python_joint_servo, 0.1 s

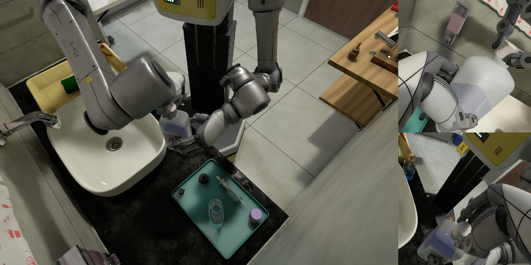R joints 106 8 -104 45 -33 105 39, 535 130 372, -1 2 -100, -98 -21 0, 20, tips 16 34 133, 26 70 135, 6 70 135, -11 47 60. L joints 3 14 -2 135 47 -71 53, 535 139 263, 8 -88 -46, -100 -9 -1, 51, tips 13 -16 134, 25 -83 135, 7 -84 136, -11 -84 131. Torso joints 770. Base. Camera 844 350 856, -47 -22 -85, -36 93 -4
right.servo_j([1.856, 0.144, -1.808, 0.792, -0.571, 1.832, 0.686])
right.gripper.move(0.020)
right.move_thumb(0.016, 0.034, 0.133)
right.move_index(0.026, 0.070, 0.135)
right.move_middle(0.006, 0.070, 0.135)
right.move_ring(-0.011, 0.047, 0.060)
left.servo_j([0.056, 0.247, -0.041, 2.354, 0.816, -1.244, 0.918])
left.gripper.move(0.051)
left.move_thumb(0.013, -0.016, 0.134)
left.move_index(0.025, -0.083, 0.135)
left.move_middle(0.007, -0.084, 0.136)
left.move_ring(-0.011, -0.084, 0.131)
torso.move(0.770)
base.move(0.000, 0.000, 0.000)

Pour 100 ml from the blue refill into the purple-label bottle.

right.servo_j([1.923, 0.046, -1.843, 0.726, -0.756, 1.986, 0.233])
right.gripper.move(0.005)
right.move_thumb(0.019, 0.071, 0.115)
right.move_index(0.022, 0.049, 0.127)
right.move_middle(0.005, 0.051, 0.126)
right.move_ring(-0.011, 0.046, 0.060)
left.servo_j([0.060, 0.248, -0.040, 2.355, 0.819, -1.249, 0.925])
left.gripper.move(0.036)
left.move_thumb(0.015, -0.056, 0.122)
left.move_index(0.023, -0.061, 0.131)
left.move_middle(0.006, -0.073, 0.133)
left.move_ring(-0.012, -0.079, 0.131)
